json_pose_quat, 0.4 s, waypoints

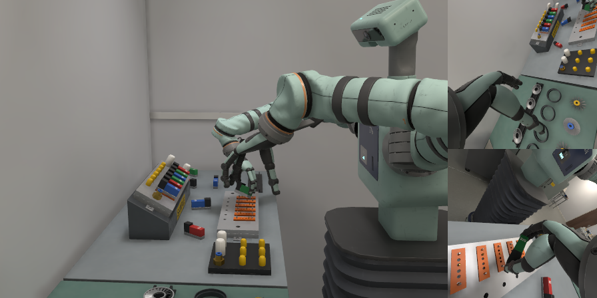R 398 -280 107, 0 1 -100, -63 78 0, 61, tips 13 3 105, 18 77 105, 4 77 105. L 371 296 298, 0 0 -100, -88 48 0, 81, tips 13 10 103, 18 -89 104, 3 -90 105. Base. Camera 366 1084 549, 7 -97 -22, -100 -7 0
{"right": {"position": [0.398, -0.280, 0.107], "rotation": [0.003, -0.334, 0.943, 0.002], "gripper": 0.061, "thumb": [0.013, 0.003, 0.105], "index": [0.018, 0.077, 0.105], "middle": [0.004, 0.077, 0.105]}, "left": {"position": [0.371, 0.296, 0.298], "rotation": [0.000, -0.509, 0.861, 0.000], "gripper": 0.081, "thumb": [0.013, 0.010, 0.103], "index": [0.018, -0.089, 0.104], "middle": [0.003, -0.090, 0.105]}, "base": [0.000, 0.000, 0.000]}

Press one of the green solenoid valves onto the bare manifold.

{"right": {"position": [0.398, -0.279, 0.104], "rotation": [-0.031, -0.557, 0.829, -0.025], "gripper": 0.047, "thumb": [0.017, 0.048, 0.094], "index": [0.017, 0.045, 0.100], "middle": [0.004, 0.061, 0.103]}, "left": {"position": [0.371, 0.297, 0.298]}}
